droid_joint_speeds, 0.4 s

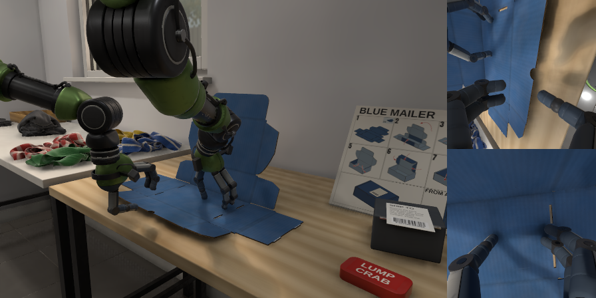R joints -23 1 71 40 -49 89, 464 -21 23, 24 -3 -97, -5 -100 2, 73, tips 0 -48 148, 12 45 145, -12 39 148. L joints -51 -24 96 -2 -70 50, 299 68 46, 67 -2 -74, -74 2 -67, 46, tips 0 32 129, 12 -30 131, -12 -31 130. Torso joints 796. Base. Camera -135 -561 330, 74 64 -21, 65 -76 1

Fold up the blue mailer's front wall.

[0.00, 0.03, 0.03, -0.04, -0.05, 0.04, 0.59, 0.000, 0.056, -0.010, 0.000, -0.048, -0.003, 0.000, -0.058, -0.010, -0.02, 0.00, 0.00, 0.00, 0.00, 0.02, 0.64, 0.000, 0.000, 0.000, 0.000, 0.000, 0.000, 0.000, 0.000, 0.000, 0.001, 0.000, 0.000, 0.000]
